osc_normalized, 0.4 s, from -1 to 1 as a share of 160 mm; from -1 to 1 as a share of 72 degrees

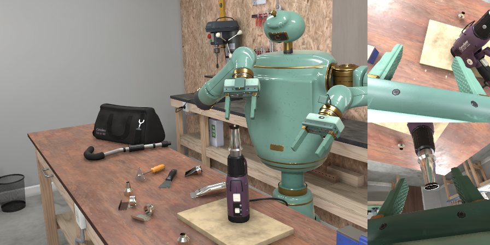R 539 72 347, 53 22 -82, -36 93 2, 70. L 498 277 253, 74 -21 -64, -27 -96 0, 80. Base. Camera 1651 772 613, -75 -63 -21, -63 77 -5

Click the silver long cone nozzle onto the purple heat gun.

[0.000, 0.000, 0.000, 0.000, 0.000, 0.000, -0.28, 0.000, 0.000, 0.000, 0.000, 0.000, 0.000, -0.45, -0.366, 0.158, -0.002]
